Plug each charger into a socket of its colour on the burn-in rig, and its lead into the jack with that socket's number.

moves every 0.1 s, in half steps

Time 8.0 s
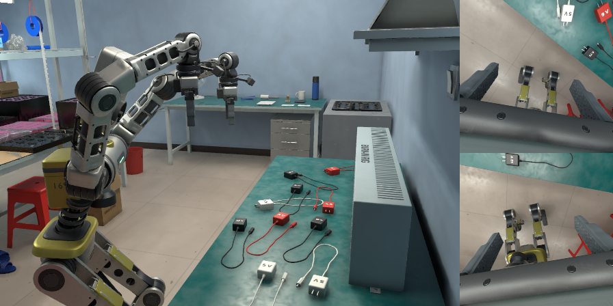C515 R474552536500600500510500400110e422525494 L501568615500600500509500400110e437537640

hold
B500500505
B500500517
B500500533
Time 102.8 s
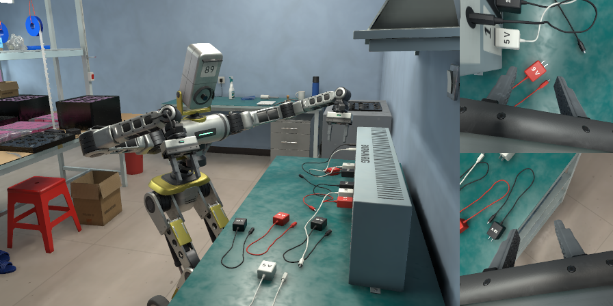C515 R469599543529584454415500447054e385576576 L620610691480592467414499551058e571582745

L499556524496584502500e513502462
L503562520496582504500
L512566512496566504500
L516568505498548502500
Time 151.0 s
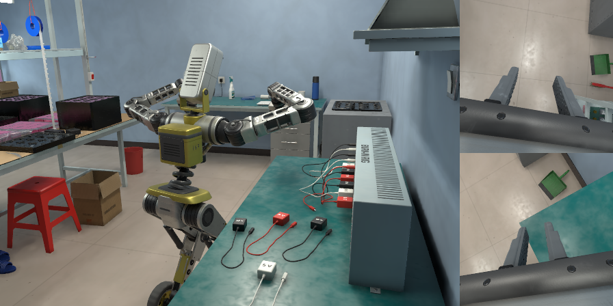C515 R568599756529584546585500447026e578567662 L439599830519584551594500465054e368580785

L502500500 B500500569
B500500564
B500500559
B500500553
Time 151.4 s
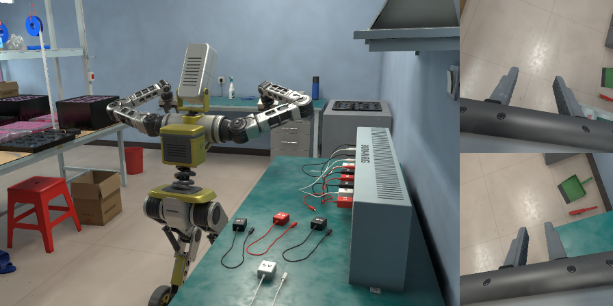C515 R553599777519584551593500464026e581567687 L412599825509584554599500483054e350580766

B500500547
B500500540
L502500500 B500500533
R502500498 B500500526
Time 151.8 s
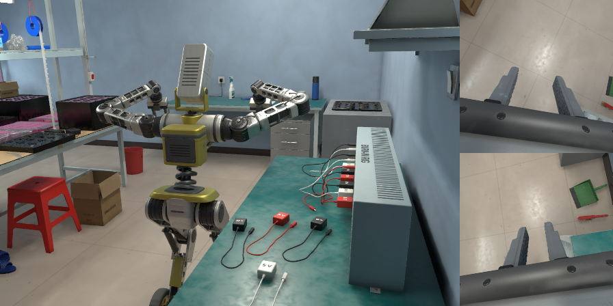C515 R543599787514584553597500474026e580567703 L398599820503584555600500494054e341580752

B500500519
B500500511
L502500502 B499500503
B495500493
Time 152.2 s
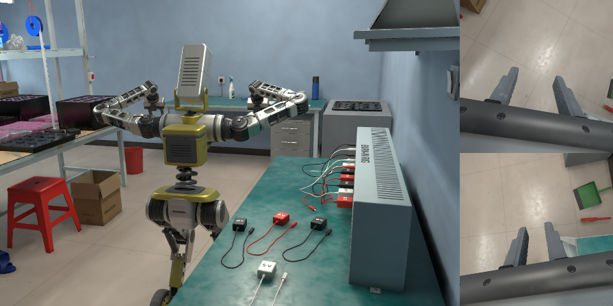C515 R539599789512584553597500478026e579567707 L394599817501584555600500497054e339580748

B488500483
B480501472
R502498496 B472501462
L502500498 B465501453
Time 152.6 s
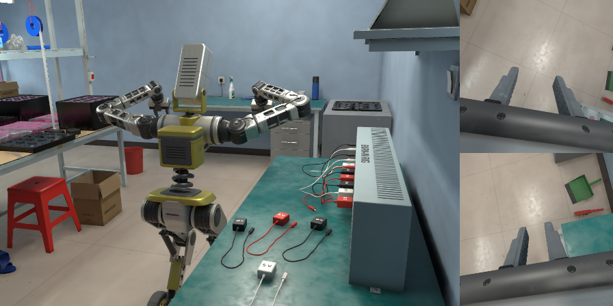C515 R546599771517584552595500468026e578567689 L404599813506584554599500488054e342580749

B459502445
R500500498 B454503438
B450503432
R500500498 L500498500 B447503427
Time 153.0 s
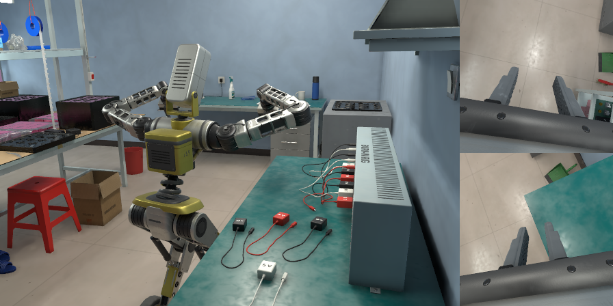C515 R555599732526584548587501451026e570567647 L423599801517584552595500469054e349580750

B445504424
L500500500 B443504422
B442504421
B443504422
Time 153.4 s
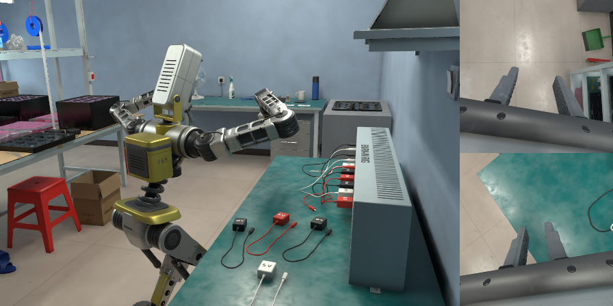C515 R554599683537584540573501431026e550568597 L443599781529584547585500447054e359580750

B445504425
B449504429
B452504434
B457503441
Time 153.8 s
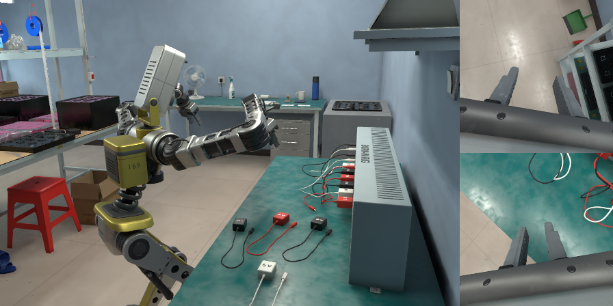C515 R544599641545584531557501418026e520568557 L456599761538584539572500431054e368580747

B463502449
B469501457
R502500502 L500500502 B476500466
L498500502 B483500477
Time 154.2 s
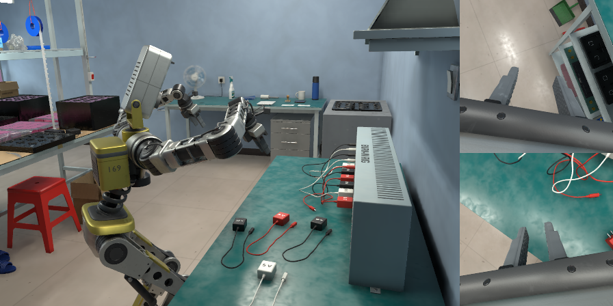C515 R535599620548584526547501412026e498568536 L461599749542584535564500423054e373580745

B491500488
R500502504 L498502502 B498500494
R502502504 B504500489
B509500477
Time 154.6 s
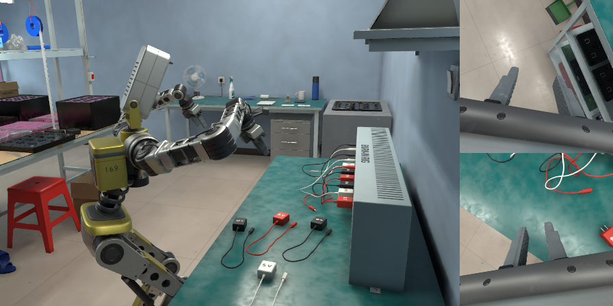C515 R534599614549584524543500410026e494567532 L465599746544584533560500420054e375580745

R502500498 L504500500 B514499463
B519499451
R500500498 L504500498 B522499441
B525499434
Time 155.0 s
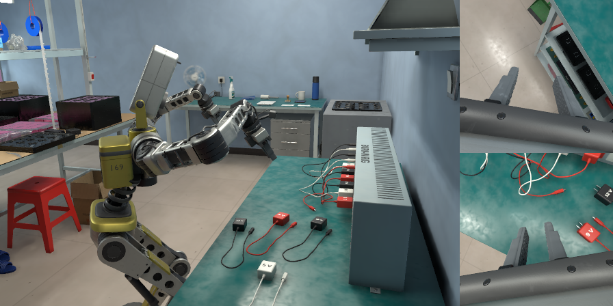C515 R540599596552584516528500404026e488567522 L493599737548584526547500412054e401580750

R500500498 B527498429
B528498426
B528498425
B527498427
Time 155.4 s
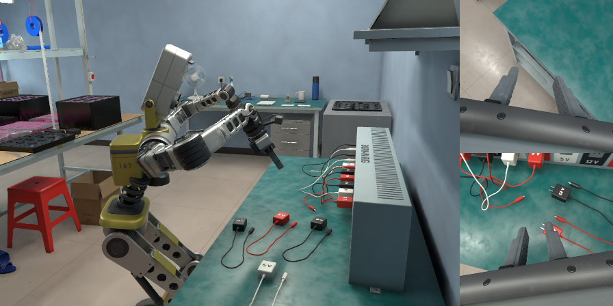C515 R543599569554584504506501400026e476568509 L529599717553584514526500403054e442580750

B526498431
B523498438
B520499447
B516500458
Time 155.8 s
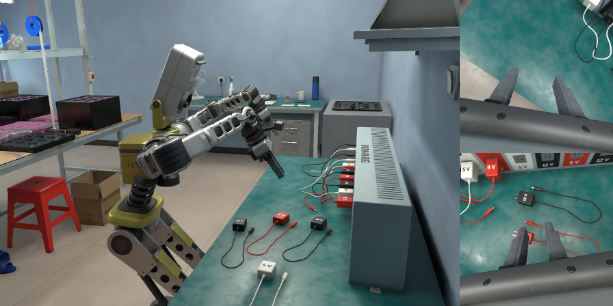C515 R541599547554584494488501401026e464568500 L554599695554584505508500400054e476580743

R500500502 L498500502 B511500470
B506500483
hold
R500498504 L498500502
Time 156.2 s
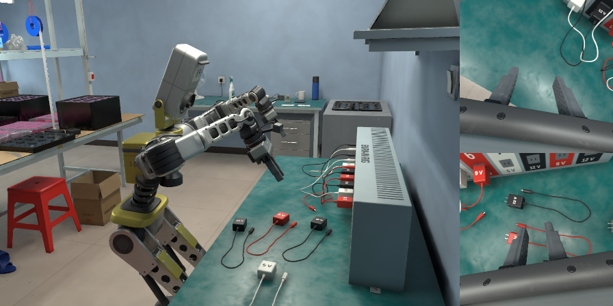C515 R540599543554584492484501401026e460568498 L559599690555584502504500400054e487580740

hold
R500500500
hold
hold
R498496510500494500532
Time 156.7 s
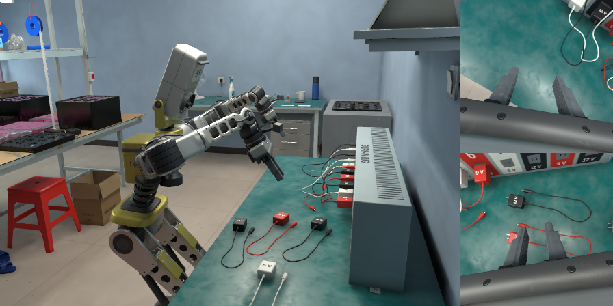C515 R540599543554584492484501401026e460567498 L559599690555584502504500400054e486580740

R495498518500484500500
R495524528500460502500
R493558532500438504500
R493570532500426504500
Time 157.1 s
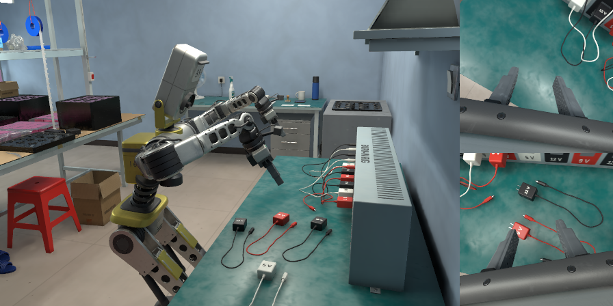C515 R540602548553585503505500400058e459572496 L559599690555584502504500400054e486580740

R493566530500422504500
R495566526498420502500e498528494
R495568524498422502500
R497566522498434502500
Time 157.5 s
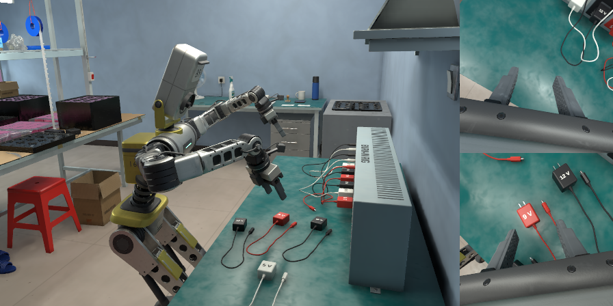C515 R538619554538586533565500424058e458579494 L559599690555584502504500400054e486580740

R501564522498448500500
R503554518498470500500
R504542512
R504522506
